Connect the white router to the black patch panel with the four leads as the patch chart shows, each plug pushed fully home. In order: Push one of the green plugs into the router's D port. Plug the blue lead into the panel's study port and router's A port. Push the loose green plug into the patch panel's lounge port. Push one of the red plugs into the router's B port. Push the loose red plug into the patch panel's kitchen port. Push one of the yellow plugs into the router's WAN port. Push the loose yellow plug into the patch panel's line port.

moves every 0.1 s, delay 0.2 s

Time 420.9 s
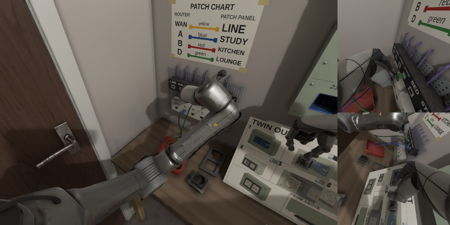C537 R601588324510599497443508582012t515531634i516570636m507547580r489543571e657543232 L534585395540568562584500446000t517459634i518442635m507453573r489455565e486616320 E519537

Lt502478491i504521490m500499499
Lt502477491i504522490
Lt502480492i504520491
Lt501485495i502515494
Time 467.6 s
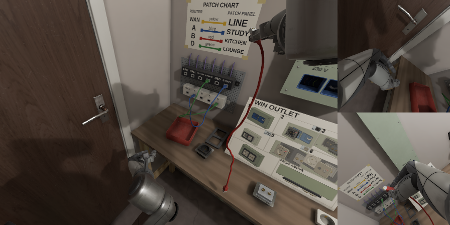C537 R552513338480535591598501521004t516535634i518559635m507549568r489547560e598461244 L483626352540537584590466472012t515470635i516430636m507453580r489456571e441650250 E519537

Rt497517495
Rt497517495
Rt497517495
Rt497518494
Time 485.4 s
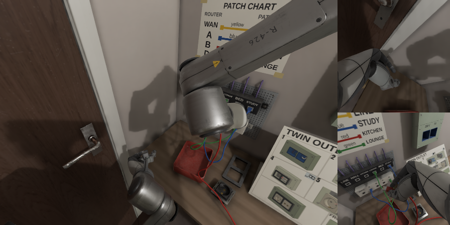C537 R543573346491571569599501511003t516535634i519559636m507548568r489547560e577480287 L483625352540537584590466472012t515470635i516430636m507453580r489456571e441650249 E519537

R502499488t497518494 B509505500
R502499490t498518494 B508504500
R501499492t498518494 B507504500
R502499492t498518494 B506503500
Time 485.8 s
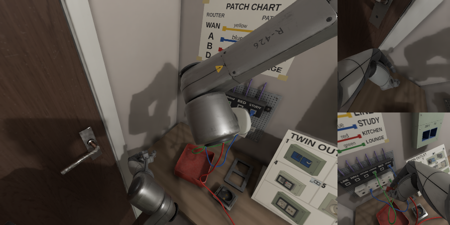C537 R543573342491571569599501511003t516535634i519559636m507548568r489547560e577479286 L483626352540537584590466472012t515470635i516430636m507453580r489456571e441650249 E519537

R501499493t498518494 B505503500
R501499494t498518494 B504502500
R501499495t498518494 B503502500
Rt498518494
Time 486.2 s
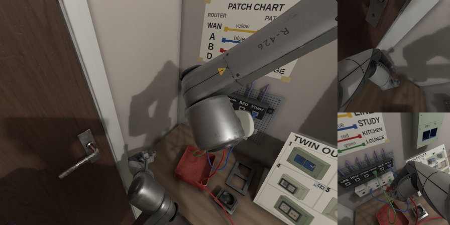C537 R544573339491572569599501511003t516535634i519559636m507548568r489547560e577478285 L483626351540537584590466472012t515470635i516430636m507453580r489456571e442650249 E519537

R501500497t498518494 B501501500
Rt498518494
Rt498518494
R500499499t498518494
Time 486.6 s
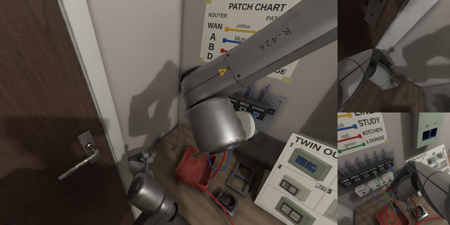C537 R544573338491572569599501511003t516535634i519559636m507548568r489547560e577478285 L483626351540537584590466472012t515470635i516430636m507453580r489456571e441650249 E519537

Rt498518494
Rt498518494
Rt498518494
Rt499518494
Rt499518494
Rt499518494
Rt499518494
R500499499t499518494
R499500503500501500500t499518494
R497501508500502500500t499518494
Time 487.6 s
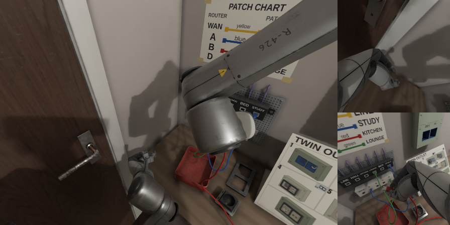C537 R544573338491572569599501511003t516535634i519559636m507548568r489547560e577478285 L483626352540537584590466472012t515470635i516430636m507453580r489456571e441650249 E519537

R494504517499504500500t499518494
R491507526499506500500t499518494
R488512536499509500500t499518494
R488516542498511500500t499521493i502480491
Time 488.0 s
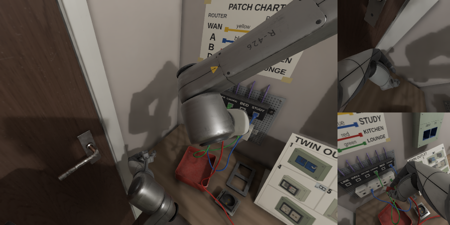C537 R543575343494572569600501507003t516535634i519559636m507548568r489547560e576480288 L483626352540537584590466472012t515470635i516430636m507453580r489456571e441650250 E519537

R490520543498511500500t500525491i503477489
R494524542498511500500t501528489i501474487
R498530540499510500500t502531487i497473485
R502533538499509500500t503534484i504468482
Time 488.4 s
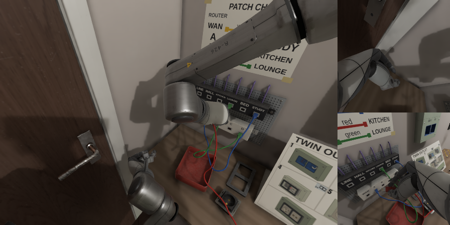C537 R539582360505575566600501492002t516535634i523558636m507548568r489547560e568491297 L483626351540537584590466472012t515470635i516430636m507453580r489456571e442650249 E519537

R504535535499509501500t503536483i506467481
R507534532499511501500t503536483
R510531524499514501500t503536484
R513527515498517501500t503535484
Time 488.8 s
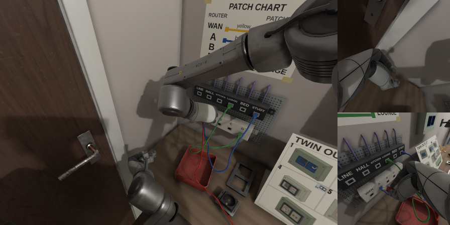C537 R540596376514577563597500477002t516536634i518559635m507548568r489547560e561508307 L483626351540537584590466472012t515470635i516430636m507453580r489456571e442650249 E519537

R517522505497521501500t503535484
R519518497497523502500t503536484
R521514492497522502500t503536484
R521512490497519502500t503536484
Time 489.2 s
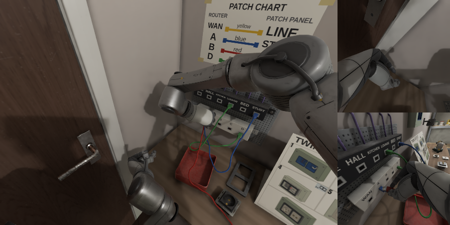C537 R546607381529579553588500452002t516535634i518559635m507548568r489547560e557524312 L483626351540537584590466472012t515470635i516430636m507453580r489456571e442650249 E519537

R518509490498513501500t504534486i506467483
R515507492499508501500t503526490i504474488m500501499
R510503494t502518494i503482493
R507502495t502519495i503481493
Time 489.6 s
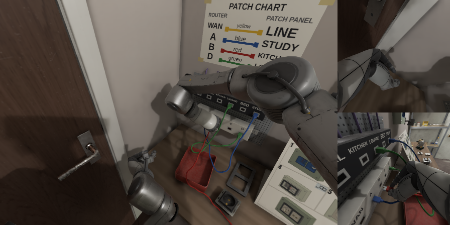C537 R554612377539582542574500433002t516536634i518559636m507548568r489547560e558533314 L483626351540537584590466472012t515470635i516430636m507453580r489456571e441650249 E519537

R503500497500500500500t502519494
Rt502519494
Rt502520494i503480492
Rt502520494
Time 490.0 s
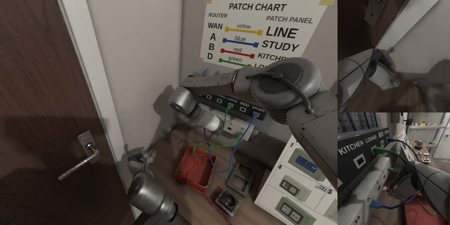C537 R556613376539582541573499431003t516535635i518560636m507549567r489547560e561534314 L483626351540537584590466472012t515470635i516430636m507453580r489456571e441650249 E519537

Rt502520494
R501499498t502520494
Rt502520494m500499501
R501499499500501500500t502520494i501479492
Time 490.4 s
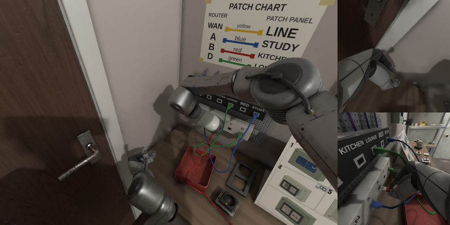C537 R556613376539582541573499431003t516536635i520560637m507549567r489547560e561534314 L483626351540537584590466472012t515470635i516430636m507453580r489456571e441650249 E519537

R502499501501503501500t502520494
R503500502502506502500t502520493
R503500503502507502500t502521493i500479491
R503499503501506501500t503524491i501475489
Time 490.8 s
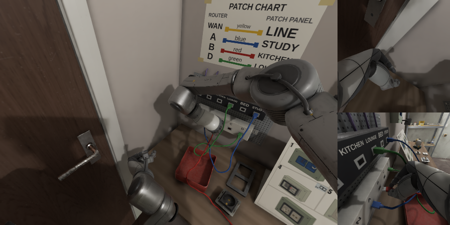C537 R556613377540582541571500429002t516535635i521559637m507548568r489547560e561534314 L483626351540537584590466472012t515470635i516430636m507453580r489456571e442650249 E519537

R503499502501504501500t503528489i502471487
R503499501t504531488i505468485
R503499501t503524492i505475490m500501499
R504499502t503521493i504479492
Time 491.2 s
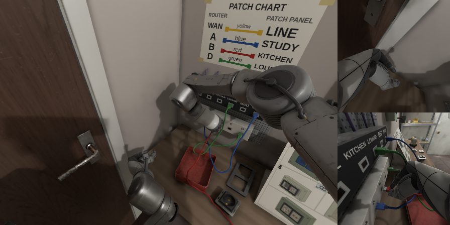C537 R557613378542582539565503424002t516535635i517559637m507548568r489547560e560537315 L483626351540537584590466472012t515470635i516430636m507453580r489456571e442650249 E519537

R504499502t503521493
R504499502t502522493
Rt503525491i505475489
Rt503529489i505471487m500499501
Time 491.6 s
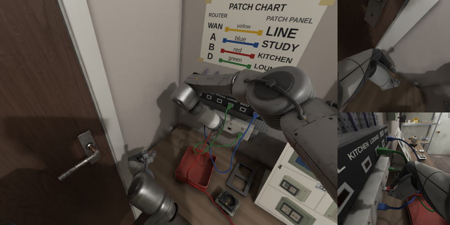C537 R558613379542582539565503424003t516535635i517559637m507549567r489547560e560538315 L483626351540537584590466472012t515470635i516430636m507453580r489456571e442650249 E519537

Rt504532487i506468485
Rt504535485i507465482
Rt505538482i508461479
Rt505540482i508460478
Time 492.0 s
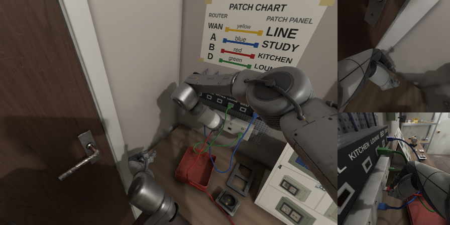C537 R558613379542582539565503424002t516536635i518559637m507548568r489547560e560538315 L483626352540537584590466472012t515470635i516430636m507453580r489456571e442650249 E519537

R504499502t505540482
R505499502t505539482
Rt505539482
R506500503t505539481
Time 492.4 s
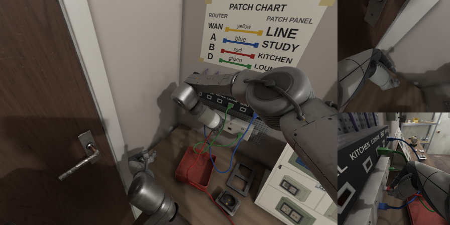C537 R558613380541582539565503424001t516536635i517559637m507548568r489547560e560538315 L483626352540537584590466472012t515470635i516430636m507453580r489456571e442650249 E519537

Rt505539482
Rt505539482
Rt505539482
Rt505539482
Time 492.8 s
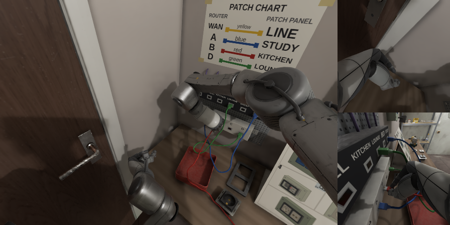C537 R558613380541582539565503424001t516536635i517560637m507548568r489547560e560538316 L483626352540537584590466472012t515470635i516430636m507453580r489456571e442650250 E519537

Rt505539482
R506500502t505539482
R504500500t505539482
R502500498t505539482
R500500496t505539481
R499500495t505539481
R499499495t505539481
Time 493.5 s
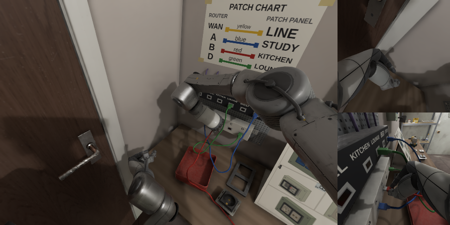C537 R558613379541582539565503424001t516536635i517560637m507548568r489547560e560538315 L483626352540537584590466472012t515470635i516430636m507453580r489456571e442650249 E519537

Rt504533486i507466483m500501499
Rt503524491i505473489
Rt502521493i504478491
Rt502521493
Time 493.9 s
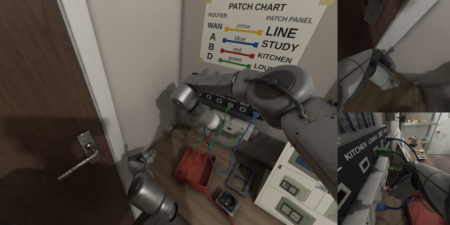C537 R557613378542582539565503424002t516536635i517560637m507549568r489547560e560537315 L483626351540537584590466472012t515470635i516430636m507453580r489456571e441650249 E519537

Rt502521493i504477491
Rt502522493
Rt503522493
Rt502521493
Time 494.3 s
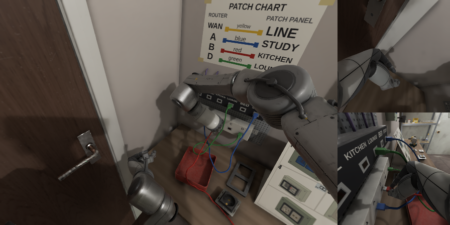C537 R557613378542582539565503424003t516535635i517560637m507549567r489547560e560537315 L483626351540537584590466472012t515470635i516430636m507453580r489456571e441650249 E519537

Rt502522493
Rt502522493
Rt502522493m500499501
R501499498500499500500t503522493
R501500498501497499500t503522493
R501500498501497498500t502522493
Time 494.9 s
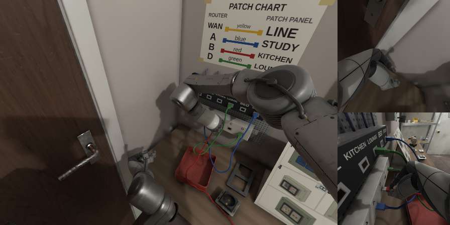C537 R557613378542582539565503424002t516536635i519559637m507549567r489547560e560537315 L483626351540537584590466472012t515470635i516430636m507453580r489456571e441650249 E519537

Rt502522493
R501499499t503522493
R503499501t503522493
R504499502t503522493
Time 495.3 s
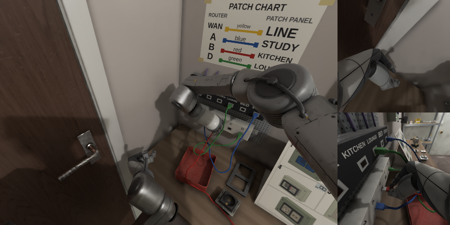C537 R557613378542581541567502426002t516536635i519560637m507548568r489547560e560537315 L483626351540537584590466472012t515470635i516430636m507453580r489456571e442650249 E519537

R504499502t502522493
R504499502t502522493
Rt503523492i503475490
Rt503527490i503472488
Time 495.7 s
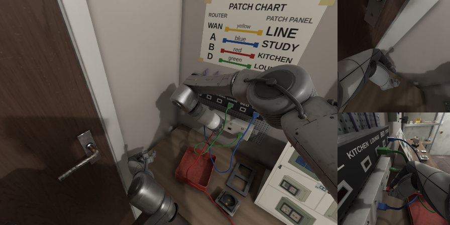C537 R558613379542581541567502426002t516536635i519560637m507548568r489547560e560537315 L483626351540537584590466472012t515470635i516430636m507453580r489456571e442650249 E519537

Rt504531488i505469486
Rt504535485i507466483
R502499500t505539482i508461479
R504499501t505541481i508460478
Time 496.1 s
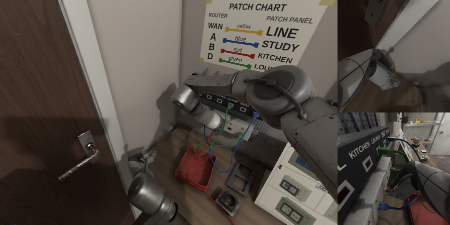C537 R559613380542581541567502426002t516535635i518559637m507548568r489547560e560537315 L483626351540537584590466472012t515470635i516430636m507453580r489456571e442650249 E519537

R505499503t505541481
R506500504t505540481
R506500504t505541481
R507500505t505540481
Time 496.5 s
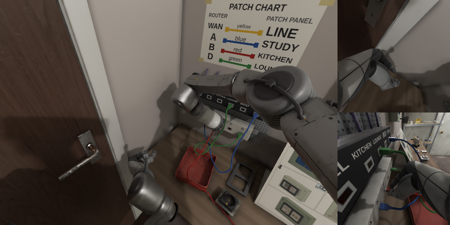C537 R559613381542581541567502426002t516536635i518559637m507548568r489547560e560538315 L483626351540537584590466472012t515470635i516430636m507453580r489456571e442650249 E519537

R508500506t505540481
R509500507t505540481
R508500506t505540481
R507501505t505540481
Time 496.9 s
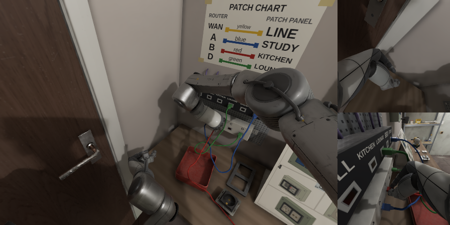C537 R560613382542581540567502426002t516536635i518559637m507548568r489547560e560539316 L483626352540537584590466472012t515470635i516430636m507453580r489456571e442650250 E519537

Rt505540481
Rt505540481
Rt505540481
Rt505540481
Rt505540481
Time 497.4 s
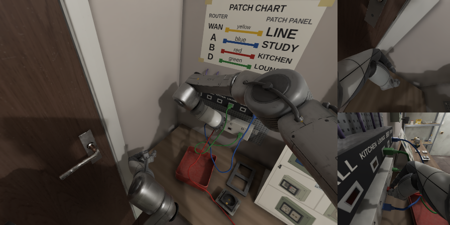C537 R561613383542581540568502426001t516536635i517559637m507548568r489547560e560539316 L483626352540537584590466472012t515470635i516430636m507453580r489456571e442650250 E519537

R506500504t505540481
R505500502t505540481
R503500500t505540481
R502500498t505540481
R501500497t505540481
Rt505540481
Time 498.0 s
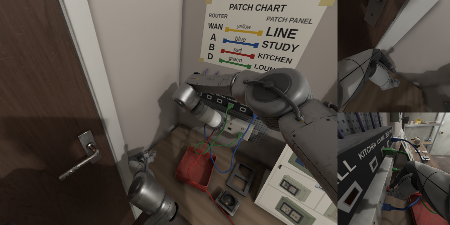C537 R560613382542581541568502426001t516536635i518559637m507548568r489547560e560539315 L483626352540537584590466472012t515470635i516430636m507453580r489456571e442650250 E519537

R501500498t505540481
Rt505540481
Rt505540481
Rt505540481 E493503
Rt505540481 E472513
Rt505540481 E440528
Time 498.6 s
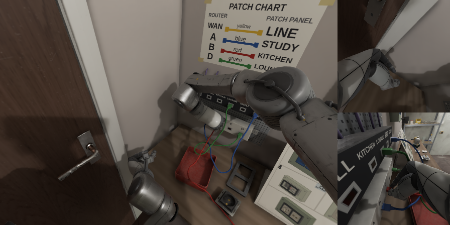C537 R560613381542581541567502426002t516536635i518559637m507548568r489547560e560538315 L483626351540537584590466472012t515470635i516430636m507453580r489456571e442650249 E519537

Rt505540481 E405545
Rt505540481 E378558
Rt505540481 E365564
Rt505540481 E369562
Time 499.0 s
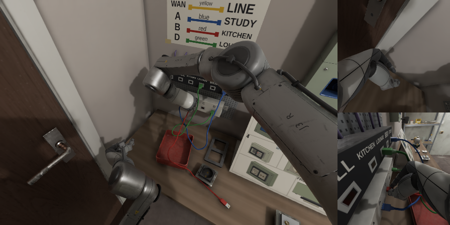C544 R521611392531581550584502445002t516536635i518559637m507548568r489547560e537536328 L453623344518537591594466495012t515470635i516430636m507453580r489456571e439647234 E505543

Rt505540481 E390552
Rt505540481 E424536
Rt505540481
Rt505540481
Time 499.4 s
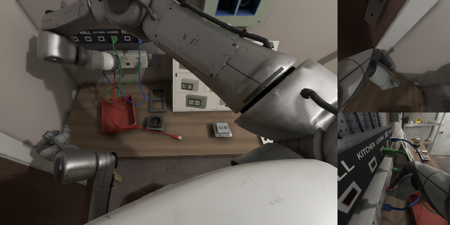C558 R438607383502581559600502494002t516536635i518559637m507548568r489547560e484532335 L404619308470537588584466543012t515470635i516430636m507453580r489456571e445643206 E475558

Rt505540481
Rt505540481
Rt505540481
Rt505540481
